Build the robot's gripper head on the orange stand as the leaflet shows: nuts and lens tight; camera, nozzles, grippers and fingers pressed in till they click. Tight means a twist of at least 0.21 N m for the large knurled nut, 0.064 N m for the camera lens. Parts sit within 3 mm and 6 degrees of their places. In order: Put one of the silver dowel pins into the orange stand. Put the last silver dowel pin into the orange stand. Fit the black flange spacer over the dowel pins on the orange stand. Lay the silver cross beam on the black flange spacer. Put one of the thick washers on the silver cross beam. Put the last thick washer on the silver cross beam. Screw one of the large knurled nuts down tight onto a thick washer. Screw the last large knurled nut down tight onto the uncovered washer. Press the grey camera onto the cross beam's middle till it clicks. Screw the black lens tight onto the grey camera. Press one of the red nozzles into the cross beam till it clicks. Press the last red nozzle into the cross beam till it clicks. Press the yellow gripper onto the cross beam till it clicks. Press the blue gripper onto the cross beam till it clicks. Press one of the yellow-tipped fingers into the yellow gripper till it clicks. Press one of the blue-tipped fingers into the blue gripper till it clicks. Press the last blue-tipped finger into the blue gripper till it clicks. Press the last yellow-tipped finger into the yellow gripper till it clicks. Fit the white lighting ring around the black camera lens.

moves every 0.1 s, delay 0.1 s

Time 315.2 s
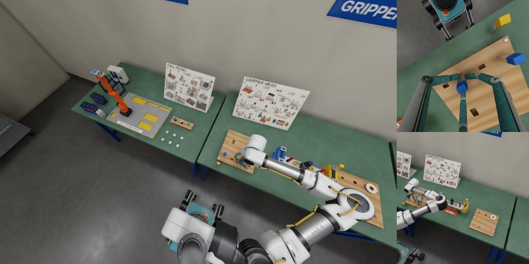C562 R565731322500600500489500599013t500487699i511507699m490507700e628642256

R499482499t500506498i494497498m508493497
R500472499
R502466499
R508461498
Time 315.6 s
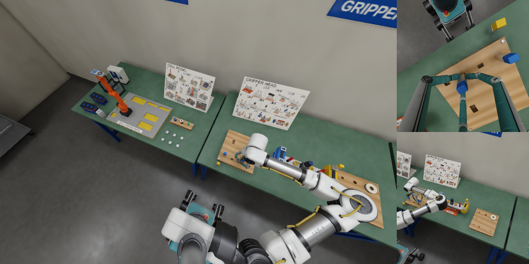C562 R566726322500600500489500599013t500487699i511507699m489507700e628640256

R515456497
R525454496
R534453495e507482471
R541457494e508486468
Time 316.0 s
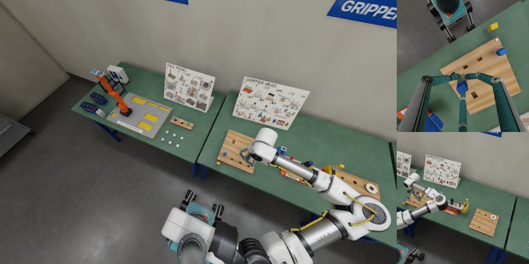C562 R571712321500600501489499599013t500487699i511507699m489507700e629634250

R544462494e508490468
R544469494
R544473494
R542478493
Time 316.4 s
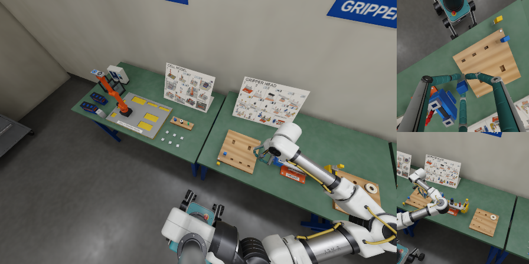C562 R586698319499600501489499599013t500487699i511507699m489507700e632630239

R540481494
R537485495
R534487495
R530490495
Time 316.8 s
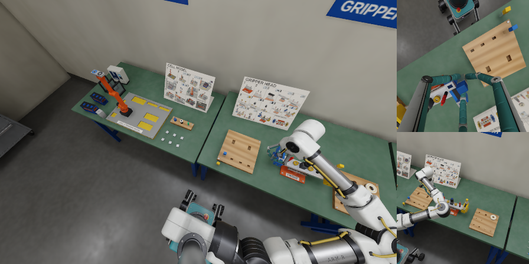C562 R601691317499600500489500599013t500487699i511507699m489507700e634631232

R527493496e502502489
R521497497e501500491
R516502497e502504491
R509506498e502506494
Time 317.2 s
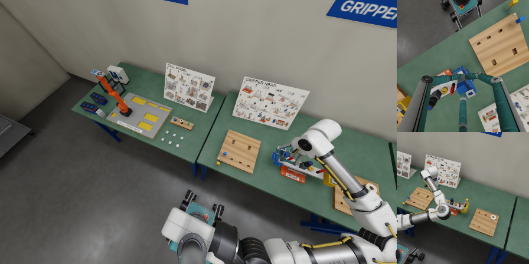C562 R611689316500600500489500599013t500487699i511507699m489507700e634631228

R503508499e502507496
R500506500e501503497
R498502500
hold
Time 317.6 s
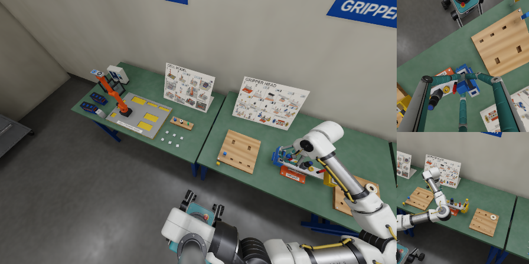C562 R614692315500600500489500599013t500487699i511507699m489507700e634632227

hold
hold
R498502499501502498500
R497505499502503497500
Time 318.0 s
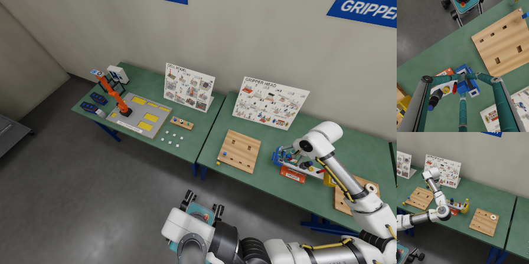C562 R614692316500600500489500599013t500487699i511507699m489507700e634632227

R497506499
R498505499m509492496
R499504499
R498503499
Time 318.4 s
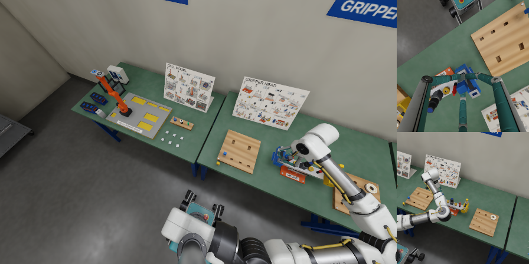C562 R614694316503600502491498600013t500487699i511507699m489507700e635633226

R498503499
R498504500
hold
Rt500507498i493496497
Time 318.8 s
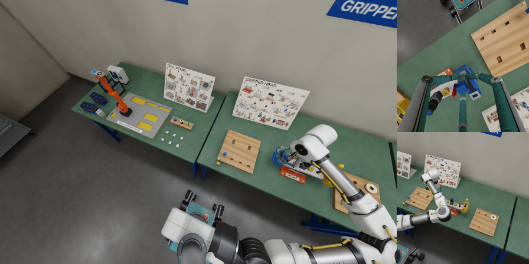C562 R614696316502600502491498600013t500487699i511507699m489507700e635633226

Rm510492496
Rt500508498
Ri493496497
Rt500510497i489494496m513490495
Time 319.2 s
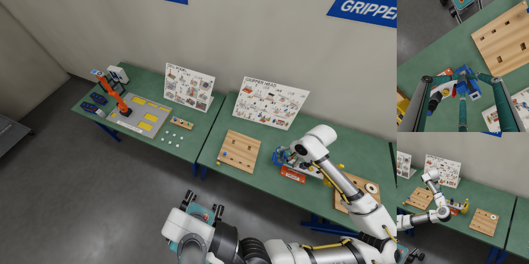C562 R614696316502600502491498600013t500487700i511507699m489506700e635634226

R498501499500501499500t500517494i481489492m521485490
R498504499t500522491i475486488m527482486
R498507499m527482486
R499508499500500499500
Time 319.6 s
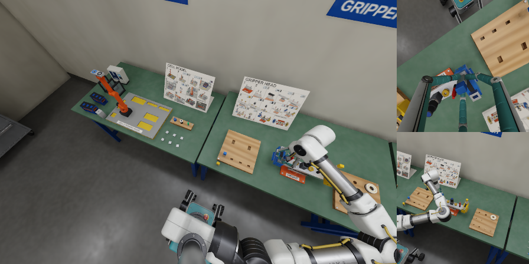C562 R614697316503600502492498600011t500488699i509506698m490506700e635634226

R499510499t499522491i475485488m528480485
R499512499t499524490i473484486m531479483
Ri474484487
R500509499i473483487m531481484
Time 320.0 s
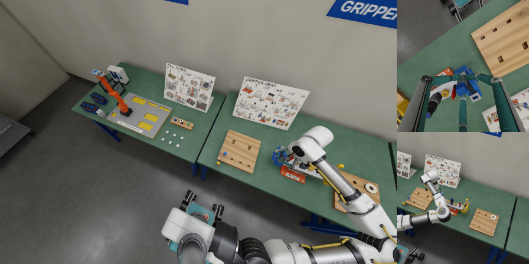C562 R615698316504600503492498600010t500489698i509506697m490506699e636635227

R500505499
R500500499
R500497499
R500496499
